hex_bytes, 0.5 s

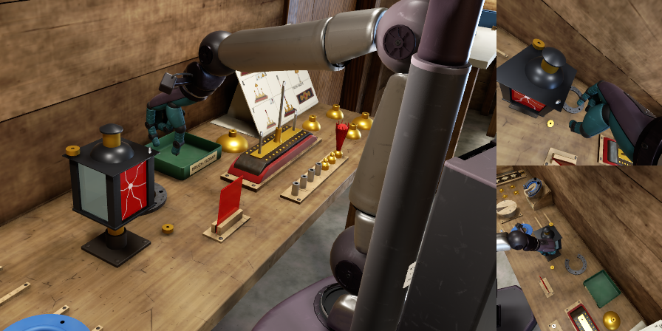R -129 453 934, 0 100 0, -81 0 59, 22, tips 14 21 125, 15 73 125, 6 43 74, -10 40 66, -22 39 59. Camera 665, 4 46 89, 100 -8 0

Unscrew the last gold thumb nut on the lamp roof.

BAD9F641380280484CC62800800800800800800800800800800800800800800800
